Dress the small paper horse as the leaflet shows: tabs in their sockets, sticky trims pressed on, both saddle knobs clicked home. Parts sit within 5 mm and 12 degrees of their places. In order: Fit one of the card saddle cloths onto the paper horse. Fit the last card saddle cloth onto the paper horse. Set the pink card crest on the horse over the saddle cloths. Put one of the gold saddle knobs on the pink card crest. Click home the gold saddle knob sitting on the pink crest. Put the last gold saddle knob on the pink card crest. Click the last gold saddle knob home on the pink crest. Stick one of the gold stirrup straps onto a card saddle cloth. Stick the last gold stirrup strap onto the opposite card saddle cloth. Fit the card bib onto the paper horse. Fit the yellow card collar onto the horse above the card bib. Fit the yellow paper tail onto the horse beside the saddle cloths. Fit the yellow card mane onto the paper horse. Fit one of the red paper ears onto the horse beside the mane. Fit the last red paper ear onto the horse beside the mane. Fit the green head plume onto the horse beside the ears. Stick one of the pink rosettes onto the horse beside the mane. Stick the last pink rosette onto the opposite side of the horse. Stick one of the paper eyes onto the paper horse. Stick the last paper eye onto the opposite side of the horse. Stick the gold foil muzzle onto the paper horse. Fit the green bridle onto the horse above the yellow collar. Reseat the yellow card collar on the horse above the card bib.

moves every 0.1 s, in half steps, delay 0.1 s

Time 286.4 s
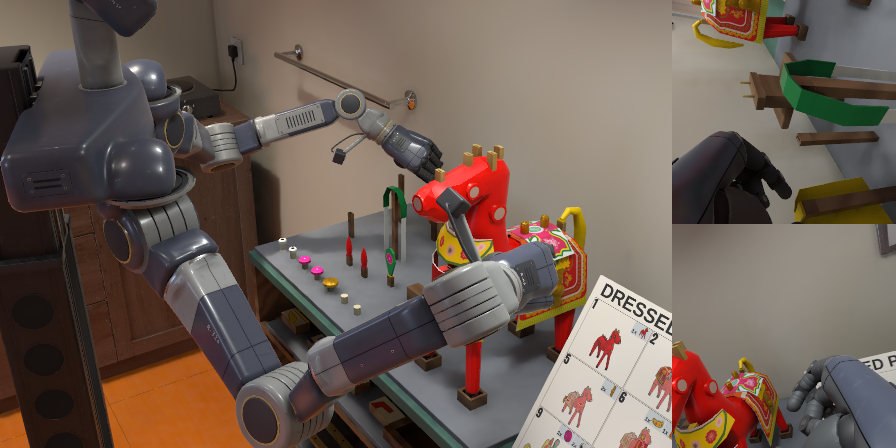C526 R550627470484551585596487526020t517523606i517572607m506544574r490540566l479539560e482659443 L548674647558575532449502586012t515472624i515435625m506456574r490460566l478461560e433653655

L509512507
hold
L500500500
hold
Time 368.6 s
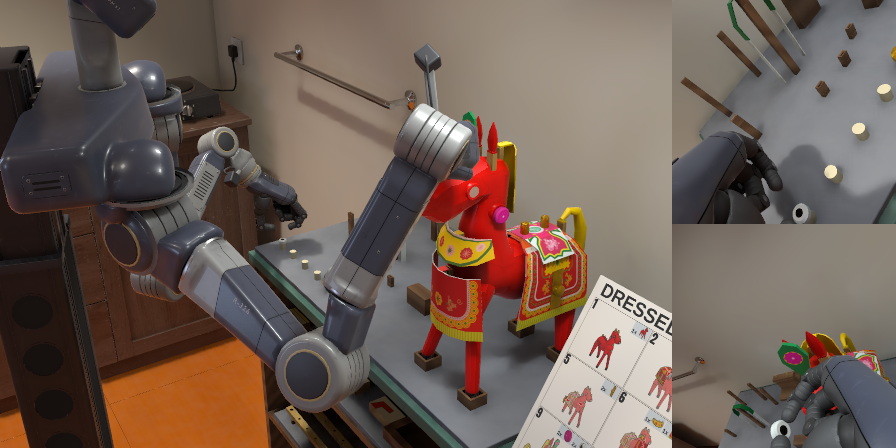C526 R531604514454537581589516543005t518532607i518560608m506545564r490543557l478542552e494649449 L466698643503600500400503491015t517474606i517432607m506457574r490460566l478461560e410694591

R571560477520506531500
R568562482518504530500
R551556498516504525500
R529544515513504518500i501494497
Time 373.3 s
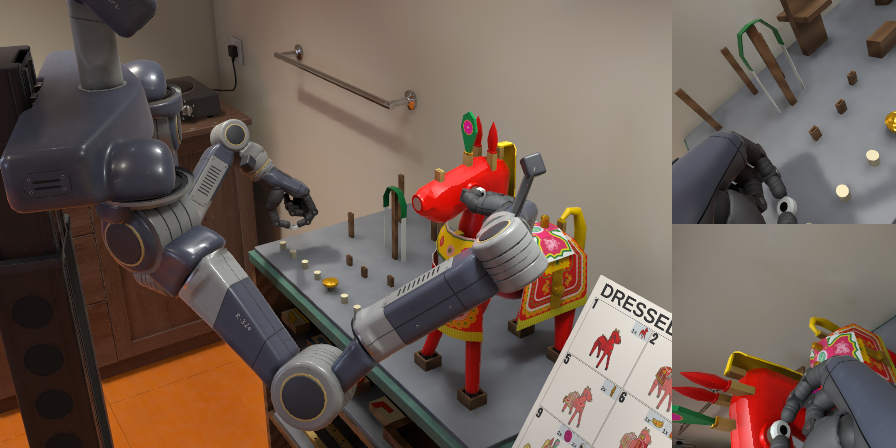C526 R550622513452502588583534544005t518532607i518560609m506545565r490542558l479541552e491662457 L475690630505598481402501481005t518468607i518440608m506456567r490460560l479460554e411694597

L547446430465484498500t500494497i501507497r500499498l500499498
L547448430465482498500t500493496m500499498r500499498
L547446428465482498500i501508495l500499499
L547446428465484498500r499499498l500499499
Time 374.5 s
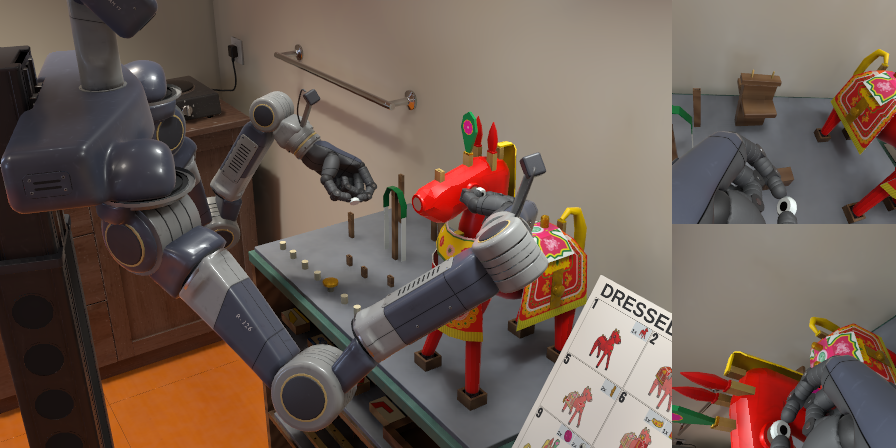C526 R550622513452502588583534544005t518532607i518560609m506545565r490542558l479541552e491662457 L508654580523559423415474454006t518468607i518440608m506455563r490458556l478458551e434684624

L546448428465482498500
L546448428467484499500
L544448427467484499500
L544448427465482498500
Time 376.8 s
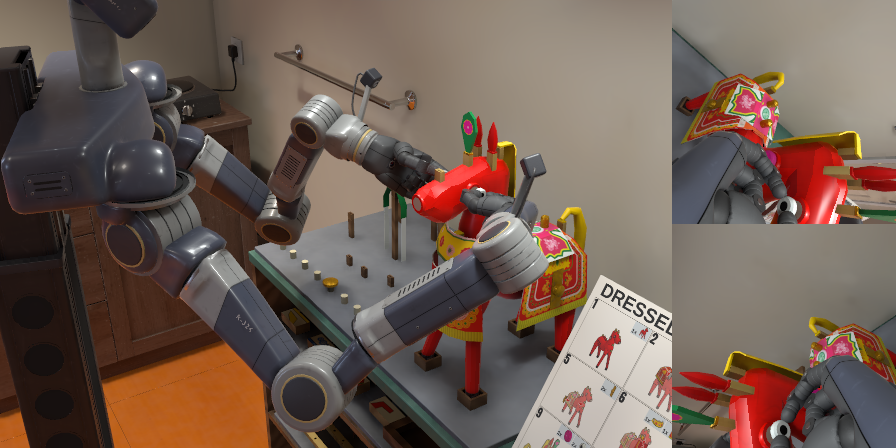C526 R550622513452502588583534544005t518532607i518560609m506545565r490542558l479541552e491662457 L540622529552502415430443456005t518468607i518440608m506456565r490458557l479459552e471668600

R494500507507498506500 L499498496496500499500
R493500509505498504500 L502500494
R493498510 L502498494498500499500
R493498509 L502498494
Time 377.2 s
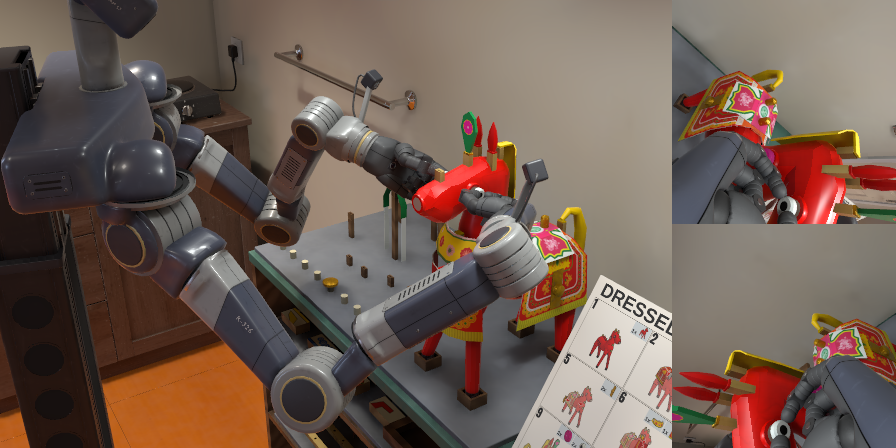C526 R549622514451498587581535546005t518532607i518560609m506545565r490542558l479541552e490663458 L541622528552500415430442457005t518468607i518440608m506456565r490458557l479459552e470669600

R494500507 L501498496
R494500507 L501498498
R494498507 L499498498
R493498509 L499500496i501505498r500500501
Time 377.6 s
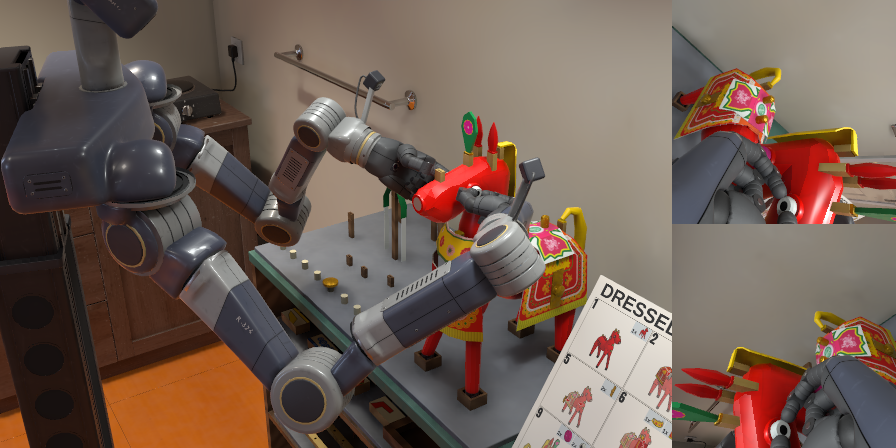C526 R549622515451498587581535547005t518532607i518560608m506545565r490542558l479541552e490664459 L542622527552500415430442458005t518468607i518440608m506456565r490458557l479459552e471668599

R493498509t500504498i501494498r499501500 L501500496t501496498
Ri501493497m500500499r499501499l500501499 Lt501495498i501506497m500500499r500500499
Rt500505497i501492497 L499500496i501507497l500499499
Rt500506497 Lt501494497i501508496r500499498
Rt500507496i501491496m500500499r500501499 Lt501493497i501509496m500499499
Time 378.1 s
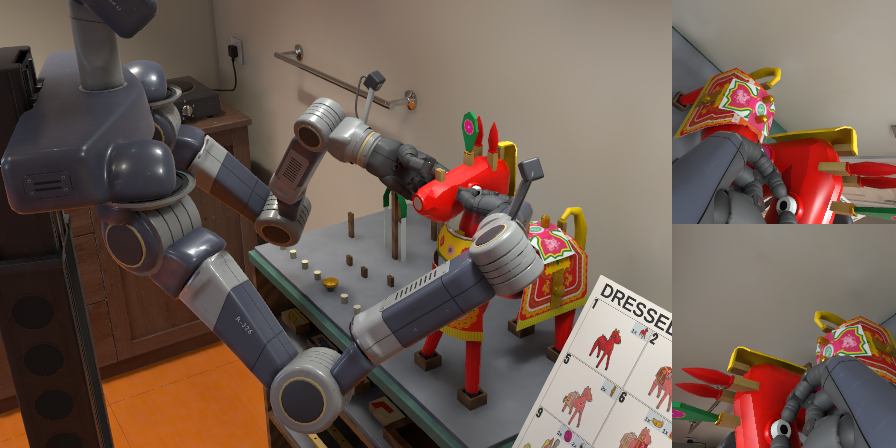C526 R549622515452497588582535546005t518532606i518560608m506545564r489543557l478542552e490664459 L542622527552499415430442457005t518468606i519440608m506456564r490458557l478458552e471668599

Rl500500499
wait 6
Rt500504498i501495498 L499500498t501496498i501504498
R494498507t500500501i500499500 L498500499t500500499i500501500
R495498505t500498500i500501500 Lt500502500i500499500
Rt500496501i500503500 Lt500503500i500497500
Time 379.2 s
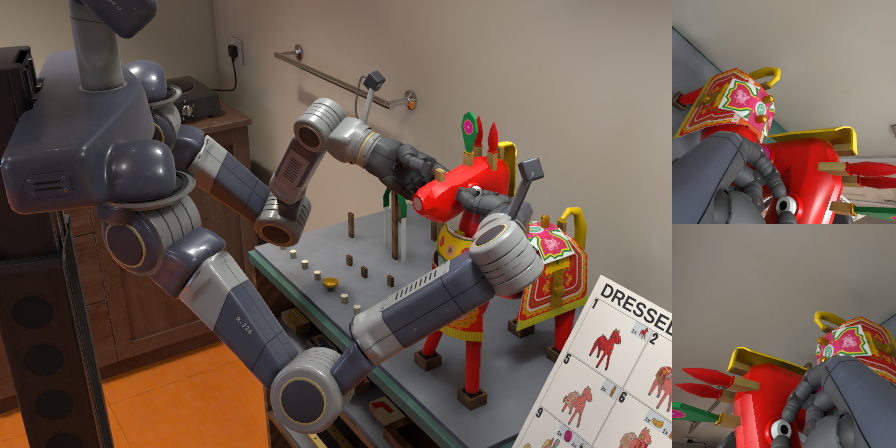C526 R549622515452497587582535546005t517532606i518560608m506545563r490543556l478542551e490664459 L542622527552499415430442458006t518468606i518440608m506455563r490457556l478458551e471668599

R495498505t500495500i499505500 Lt500504501i499495500
R498498501t500494500i499508500m500499503r500499502l500499501 L496498501t499507501i499493500m500501503r500501502l500501501
R502498492i499506500m500500506r500498506l501497503e500494492 L491498510t499504500m500501506r500500504l501502505
R507498483t500498500m500500506r500499504l501498505e501490488 L486498519r500501505l500501503
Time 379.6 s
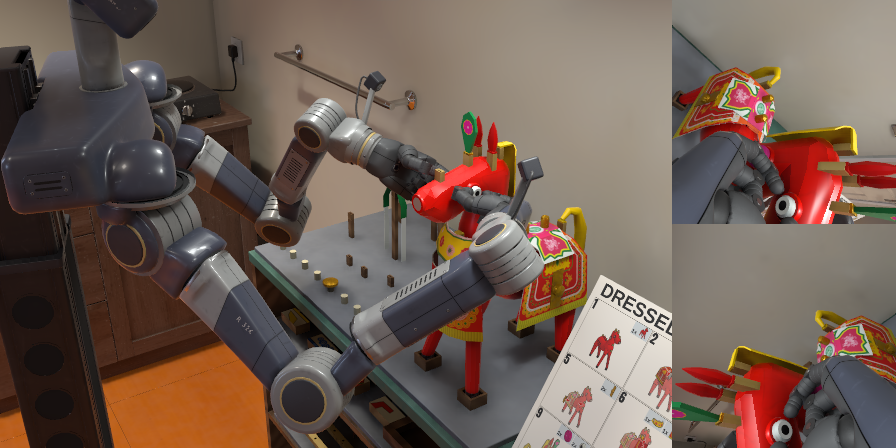C526 R549622515451497587581535547014t517526606i517567608m506544564r490543557l478541551e490664459 L542622527552500415430442458014t517474607i517434608m506455564r490457557l478459552e471668598

R512500474m500500506r500497504 L482498528m500500506r500501503l501502504
R515500469m500499505r500498504 L478498535i500499500m500501505r500503504l501502503
R517498469m500499504l500501503 L478500535m500501505l501502503
R514498473m500500503r500501503 L481500530r500501504l500500502e488506520
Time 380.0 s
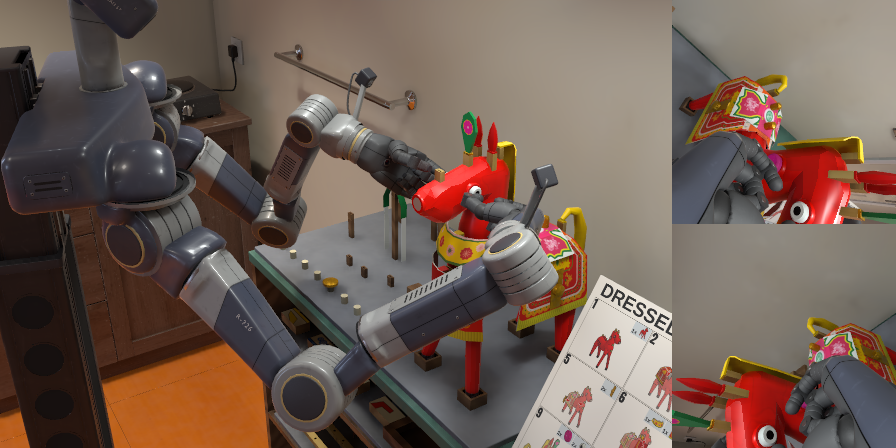C526 R552622509451497587581535547016t517525607i517569608m506544572r490540563l478539556e491661456 L538622533552500415430442458016t517475606i517432608m506456572r490460562l479461557e469670601

R506498485r500500502l500500502 L487498517r500500502
Rr500500502l500500501 Lr500500502l500500501
Rr500500501l501500501 Lr500500501l500500502
Rl501500501
hold
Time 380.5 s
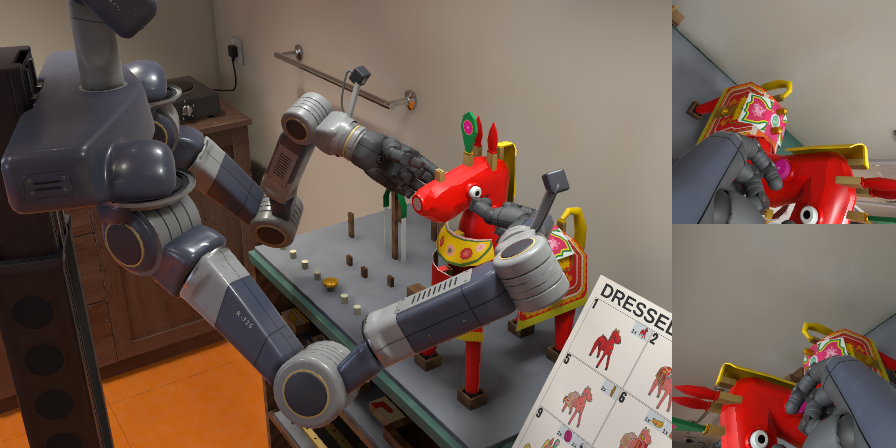C526 R554622506451497587581535547016t517525607i517569608m506544574r490540566l479540559e492659455 L536622536552500415430442458016t517475606i517431608m506457574r490460566l478461560e467671604

Rl500499501 Lt501502504i500496506m500500504
Lt501512513i500485515m499495522
Lt500525518i502472517m498472544
Lt499532512i503472510m499448544
Lt499525504i505480502m500447528
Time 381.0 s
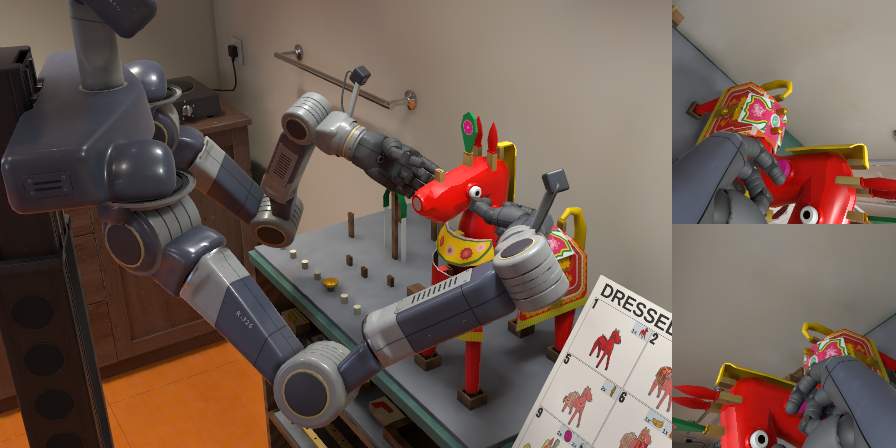C526 R554622506451498587581535547016t517525607i517569608m506544574r490540566l478539560e492659455 L536622536552500415430442458037t518486619i517415623m505452597r490460566l478461560e467671604

Lt498513499i505491499m502461508
Lt498506499i504496499m502481501
Lm501492500
Lt500502500
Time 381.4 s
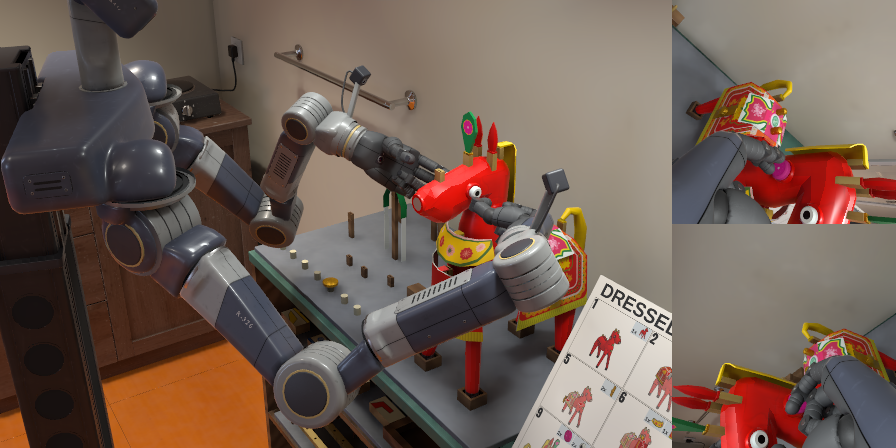C526 R554622506451497587581535547016t517525607i517569608m506544574r490540566l478539560e492659455 L536622536552500415430442458096t515510623i523395625m506396625r490460566l478461560e467671604

hold
hold
hold
R493494502497500497500t500504500i501495500 L494504507504504499500t500496501i500502500m500504500
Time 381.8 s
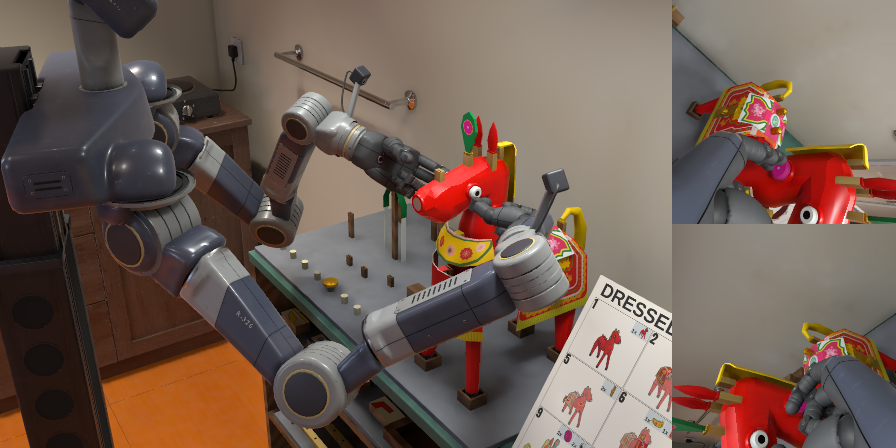C526 R554622506451497587581535547016t517525607i517569608m506544574r490540566l478539560e492659455 L536622536552500415430442458096t515512623i523398625m506394625r490460566l478461560e467671604

R489490503492500491500t500505500 L490510514509508496500t500488501i500510500m500512500
R484484504485502485500i501495500 L485518523514512494500
R479478507481502480500i500496500 L480524528519516491500t500487500m500512500
R477474508478502475500 L476530533522520488500t500488500i500507499m500512500
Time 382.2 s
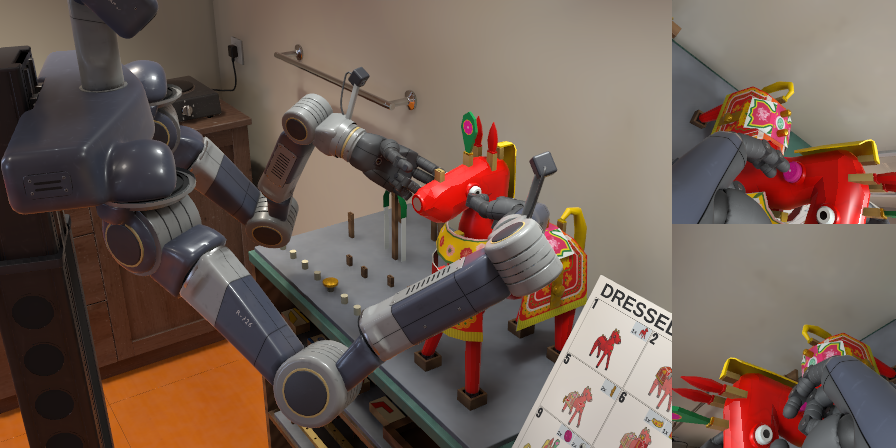C526 R552620507452508587584532543009t517530607i518564608m506544574r490540566l478539560e492658454 L534626539546505411425448458080t516501624i523408626m506405625r490460566l478461560e465673607

R474472509477502473500t500502500 L477534537526522489500t500486500i500511500m500512500
R473472509475502472500t500499499i500499499 L477534537526522489500t500486500i500511500m500512500
R473472509473502471500t500502498i501496498m500500499r500500499l501500499 L475534537526524489500t500490500i500511500m500511500
R472472511475502472500t500500499i500499499m499500500r500500499l501500500 L474534534529524487500t500498500i500501500m500502500l501500499
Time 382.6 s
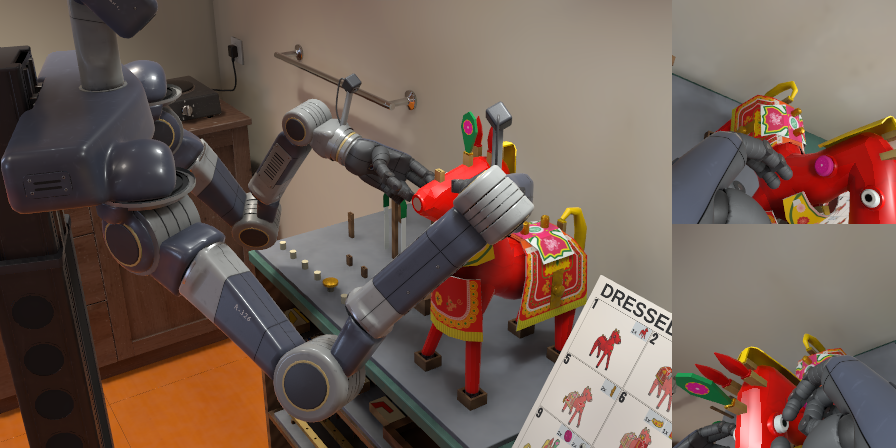C526 R547616508458534584591521537007t517531606i518562608m507544574r490540566l478539560e493653451 L529634546532519407415463463052t515485624i523419626m506419626r490460566l478461560e456677614

R472472511475502472500t500503499i500497499m500500499l500500499 L475534537529522487500t500493499i500503499m500503499r500499498l501499498e464508531
R471472508475502472500t500501501i499502501m500500501r500500501l500500501 L475536537527522487500t500502500i500501500m500501500r500500501l501500500e465506529
R470474510474502474500e502466480 L476536535526524489500t500497500i500504500m500504500r500499500l500499500e469508522
R473480513477502477500 L474534534528524489500t500501500m500502500r500500501l500500501
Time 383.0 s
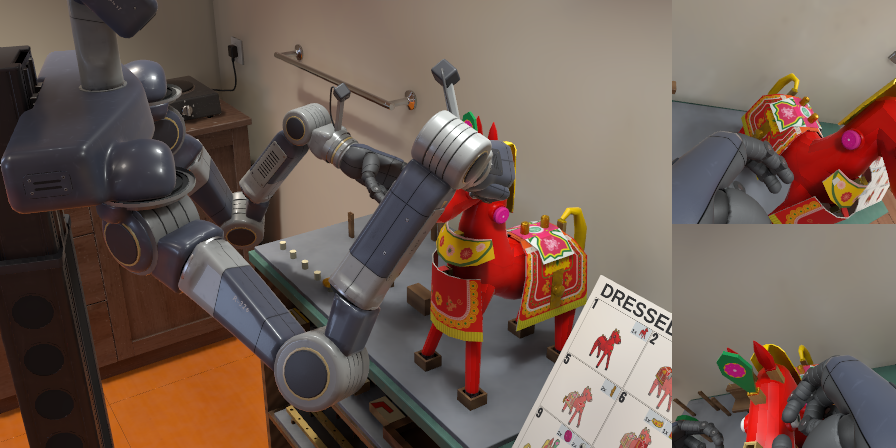C526 R541611510469557576594508532004t517533606i518560607m506544574r490540566l479539559e494647448 L523642554519536409406479472044t515482624i523422625m506423625r490460565l479461559e448680620

R477488514481502478500i500501500 L476534535529524487500t500496500
R482502520489500487500 L476536533529524487500t500490499i500504500m500504499r500500498l500500498
R486512521495500495500 L476536535528522489500t500498500i500501500m500501500r500501500l500501500
R492510514 L474534534528522489500t500503500m500499500r500500501
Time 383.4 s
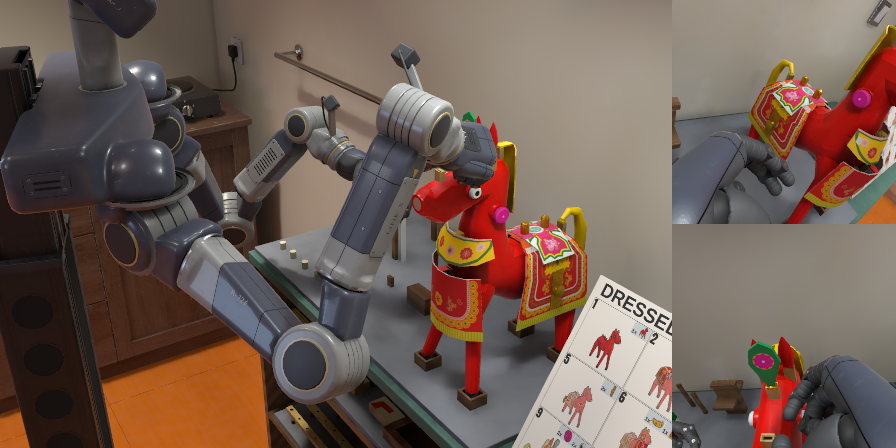C526 R538610513478570568595500531005t517533606i518562608m506544574r490540567l479539560e494643445 L518651562507554416401492486035t515476624i523426625m506427625r490460565l479461558e442681623

L474534532527524487500m500498501l500500501
R498500501 L474536532527524487500
L474536532528522489500
L474534532528522489500
